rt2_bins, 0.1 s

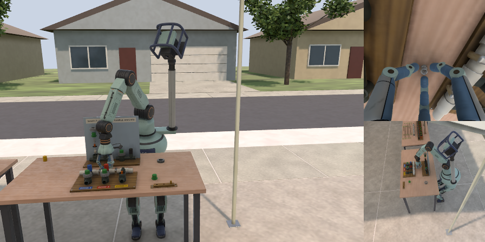R 385 -220 22, 0 0 -100, 98 -20 0, 27, tips 0 -22 146, 18 11 146, -19 11 146. Base. Camera 2027 84 685, -97 9 -23, 10 100 -1

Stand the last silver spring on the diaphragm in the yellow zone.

0 128 128 128 128 128 128 208 128 130 128 126 127 127 130 127 128 128 128 128
